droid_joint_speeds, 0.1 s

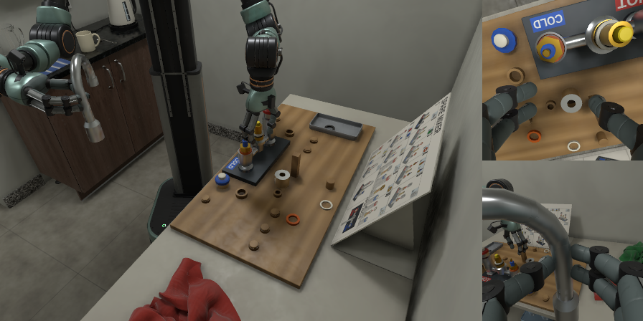R joints 30 3 74 81 -85 14, 605 -32 368, 14 97 -17, 99 -15 0, 13, tips 0 -15 144, 12 15 145, -12 14 145. L joints 8 23 99 24 -107 -41, 454 355 170, 0 0 -100, -71 71 0, 52, tips 0 35 146, 12 -34 147, -12 -34 147. Torso joints 930. Base. Camera 1230 348 717, -77 -5 -64, -4 100 -3

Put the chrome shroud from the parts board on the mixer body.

[0.00, 0.00, 0.01, 0.00, 0.00, 0.00, 1.00, 0.000, 0.000, 0.000, 0.000, 0.000, 0.000, 0.000, 0.000, 0.000, 0.02, 0.07, -0.38, 0.04, 0.39, 1.52, 0.58, 0.000, 0.000, 0.000, 0.000, 0.000, 0.000, 0.000, 0.000, 0.000, 0.000, 0.000, 0.000, 0.00]
